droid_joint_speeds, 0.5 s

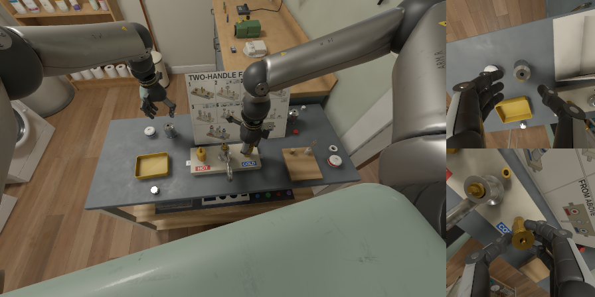R joints 106 40 -122 122 -69 -6 -147, 445 -216 108, 7 -8 -99, 72 -69 11, 32, tips 0 -23 144, 23 14 145, 0 27 147, -23 15 145. L joints 104 1 -131 56 -61 33 -147, 672 82 142, 1 0 -100, -44 -90 0, 58, tips 0 39 145, 23 -37 146, 0 -37 147, -23 -37 146. Torso joints 761. Base. Head -16 58. Camera 122 -20 673, 51 -14 -85, -27 -96 0

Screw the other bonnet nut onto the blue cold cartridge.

[-0.05, -0.01, -0.02, -0.03, 0.03, -0.04, -0.02, 0.87, 0.000, 0.000, 0.000, 0.000, 0.000, 0.000, 0.000, 0.000, 0.000, 0.000, 0.000, 0.000, 0.00, 0.00, 0.00, 0.00, 0.00, 0.00, 0.00, 0.54, 0.000, 0.000, 0.000, 0.000, 0.000, 0.000, 0.000, 0.000, 0.000, 0.000, 0.000, 0.000, 0.000, 0.000, 0.000, 0.000, 0.00, 0.00]
